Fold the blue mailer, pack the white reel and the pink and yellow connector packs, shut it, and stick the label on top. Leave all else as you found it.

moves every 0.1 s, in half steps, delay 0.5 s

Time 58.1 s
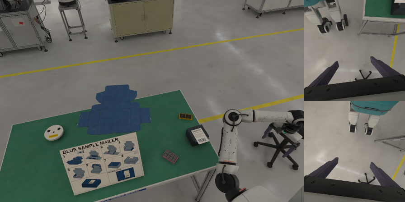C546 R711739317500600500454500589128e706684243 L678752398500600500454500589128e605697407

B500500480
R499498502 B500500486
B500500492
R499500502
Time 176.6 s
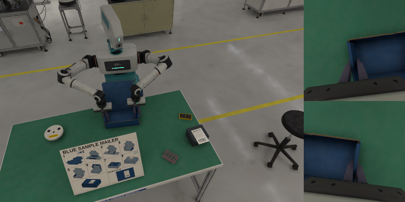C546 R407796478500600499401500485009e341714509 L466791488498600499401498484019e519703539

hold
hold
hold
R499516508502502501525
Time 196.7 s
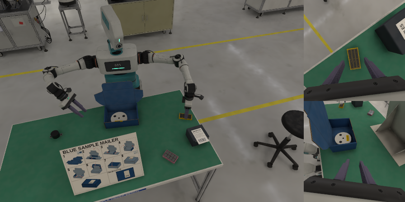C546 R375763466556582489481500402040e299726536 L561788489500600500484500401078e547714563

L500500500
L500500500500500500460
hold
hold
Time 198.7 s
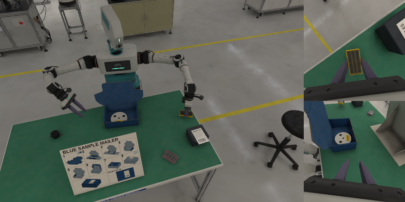C546 R375763466556582489481500402040e299726536 L561785489500600500484500401049e547715563

hold
L500500500
hold
B500500493
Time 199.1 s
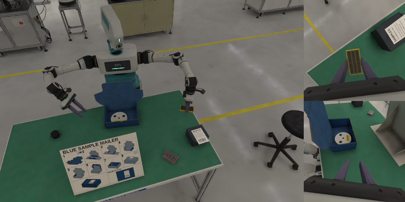C546 R375763466556582489481500402040e299726536 L561772489499600500484500401049e545710562

B500500479
L498500499 B500500464
R496500501 L497498497501500498500 B500500452
B500500442
L498500499 B500500435
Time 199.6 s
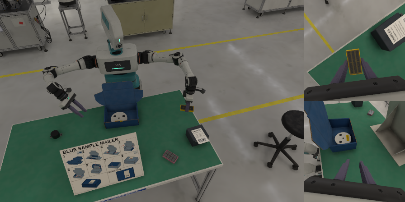C546 R375763466556582489481500402040e299726536 L561771489500600500484500401049e545710562

B500500430
B500500428
B500500430
B500500436
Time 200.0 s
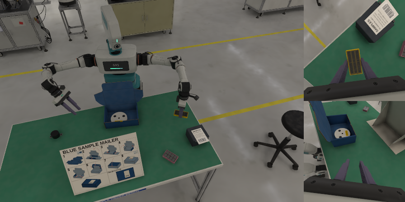C546 R359763473554582482469500405040e293726548 L546771472500600500473500404049e540710550

R500500500 B500500444
B500500454
B500500466
L502500501 B500500480
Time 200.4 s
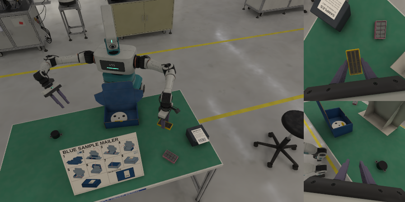C546 R332763489549582471449500414040e285726576 L515771448500600500453500412049e526710525

R503500499
R503500497 L504500499
hold
hold
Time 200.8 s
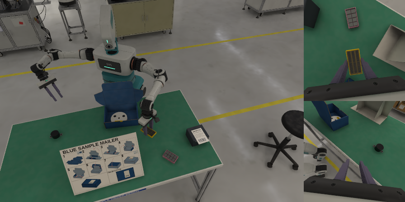C546 R315763504544582463436500423040e282726600 L489771435500600500439501421049e511710508

hold
L481500521500508500500
L459498542500518500500
L439496560500526500500
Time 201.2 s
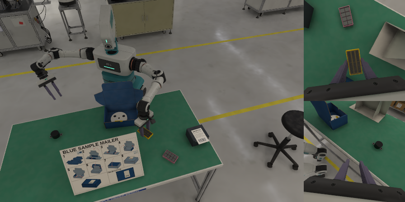C546 R313763506543582462435500424040e282726605 L486771434500600500437500422049e508710505

L427498571502532501500
L422498578502534501500
L422498578502534501500
L422498578502536501500e499488504
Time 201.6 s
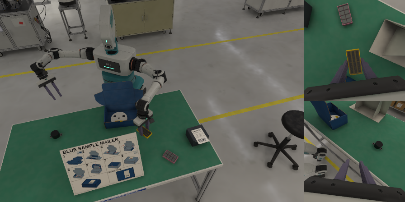C546 R313763506543582462434500424040e282726604 L483772437500600500434500425049e509710506

L421498577501534503500e493484502
L420498579502534501500
L422500578504534501500
L426512573504532501500
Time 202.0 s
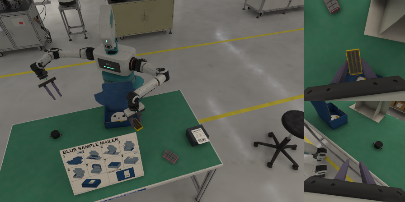C546 R313763506543582462435500424040e282726604 L467771452501600499418500443049e515708510

L435528565502528501500
L457552541499518502500
L481572519501510503500e494520487
L496574507e497520491
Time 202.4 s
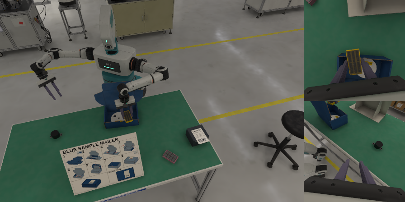C546 R313763506543582462434500424040e282726604 L450771469501600499406500466049e513706510

L497560501
L498540499
L500522500500500500513
L502510501
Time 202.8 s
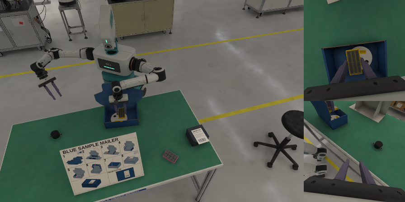C546 R313763506543582462434500424040e282726604 L438779481501600499401500483049e509705507

hold
hold
hold
hold
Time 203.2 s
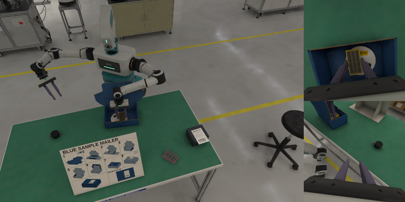C546 R313763506543582462434500424040e282726604 L438791481500600500401500484049e508709505

L500498500
L500486500
L501470498
L504450499
L506434500
L510422503
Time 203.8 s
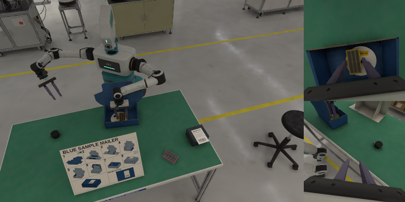C546 R313763506543582462434500424040e282726604 L438791481500600500401500484062e508710505

L515422499498498499500
L529452482495494496500e512484514
L546486462492488493504e515492513
L563502440487484489500
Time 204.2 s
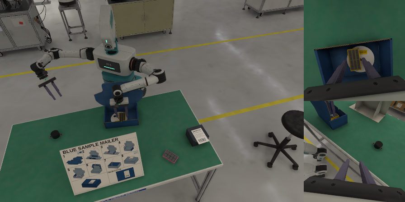C546 R313763506543582462434500424040e282726604 L439783481500600500401500484062e509708506

L576502428481480488506
L581500425479478487500
L583500424479478487508
L583500424480478485500e512504508
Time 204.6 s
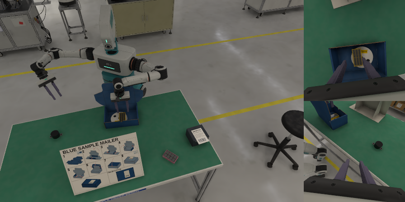C546 R313763506543582462434500424040e282726604 L443770479501600497402501481062e511704509

L583500426480478485500e507502504
L581498425479478487500e507502504
L583500424479478487504
L581498423479478487500e502516494
